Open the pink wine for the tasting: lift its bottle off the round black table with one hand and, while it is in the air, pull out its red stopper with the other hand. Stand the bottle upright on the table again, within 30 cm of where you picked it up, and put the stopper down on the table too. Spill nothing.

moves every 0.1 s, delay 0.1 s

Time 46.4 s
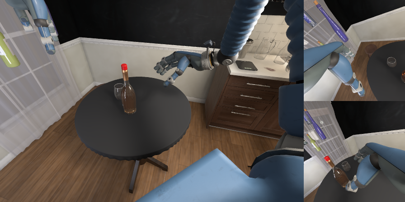C539 R516589416421559485475492597124t527500698i537650699m507650700r478651694e565461342 L398539397500600500549500413154t526518696i541333699m511332700r481436607e380474261

R474554495493506521500
R473553495494506521500
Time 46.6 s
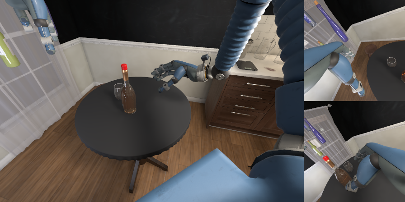C539 R511598416413548485480493598124t527500698i537650699m507650700r478651694e572472352 L398539397500600500549500413154t526518696i541333699m511332700r481436607e380474261

R473550495494506520500
R473547495494506519500
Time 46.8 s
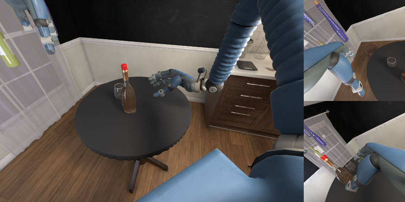C539 R507605415409538486482494598124t527500698i537650699m507650700r478651694e577485361 L398539397500600500549500413154t526518696i541333699m511332700r481436607e380474260

R473543495494506518500
R475536495494506515500
